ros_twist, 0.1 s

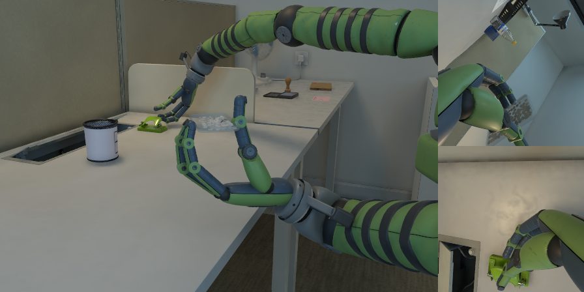R 484 -989 56, 87 8 -48, -41 -42 -81, 29, tips 15 19 147, 23 63 144, 6 63 144. L 629 -145 218, 34 -22 91, -92 12 37, 59, tips 15 -5 147, 23 -79 144, 6 -79 145. Camera 842 362 340, -37 -88 -28, -92 39 0

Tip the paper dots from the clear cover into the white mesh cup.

right_twist: {linear: {x: -0.012, y: -0.015, z: 0.126}, angular: {x: 0.00, y: 0.00, z: 0.00}}
right_gripper: {position: 0.039}
right_thumb: {thumb_x: 0.000, thumb_y: -0.016, thumb_z: 0.000}
right_index: {index_x: 0.000, index_y: 0.012, index_z: 0.000}
right_middle: {middle_x: 0.000, middle_y: 0.014, middle_z: 0.000}
left_twist: {linear: {x: 0.000, y: 0.000, z: 0.000}, angular: {x: 0.00, y: 0.00, z: 0.00}}
left_gripper: {position: 0.045}
left_thumb: {thumb_x: 0.000, thumb_y: 0.000, thumb_z: 0.000}
left_index: {index_x: 0.000, index_y: 0.000, index_z: 0.000}
left_middle: {middle_x: 0.000, middle_y: 0.000, middle_z: 0.000}
